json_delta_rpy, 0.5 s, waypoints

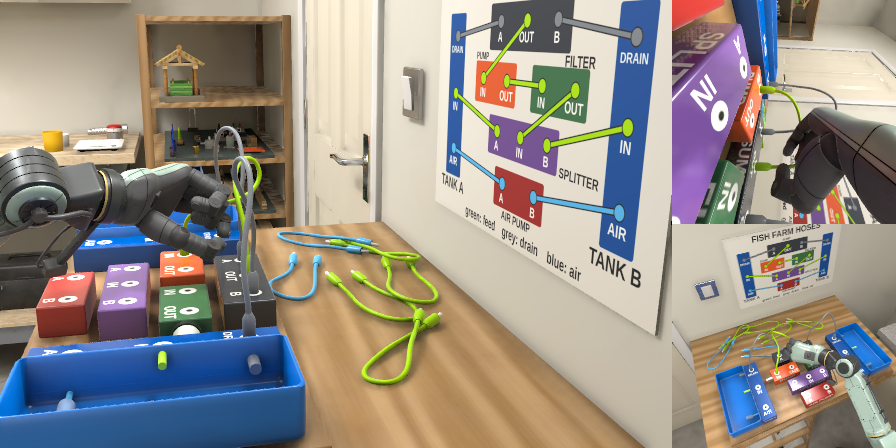R 605 95 107, 85 -11 -51, 28 92 27, 6, tips 22 39 129, 24 74 131, 8 52 89, -14 49 80. Base. Camera 532 -835 371, 22 94 -25, 97 -23 0

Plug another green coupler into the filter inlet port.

{"arm": {"position": {"x": 13.8, "y": -37.4, "z": 36.9}, "rotation": {"roll": 20.3, "pitch": 17.2, "yaw": -6.0}, "thumb": {"thumb_x": 0.1, "thumb_y": 0.1, "thumb_z": -0.2}, "index": {"index_x": -0.2, "index_y": 0.2, "index_z": -0.1}, "middle": {"middle_x": 0.0, "middle_y": 0.1, "middle_z": -0.4}, "ring": {"ring_x": 0.0, "ring_y": 0.0, "ring_z": -0.3}}, "base": {"forward": -0.1, "left": 0.0, "turn_left": 0.0}}
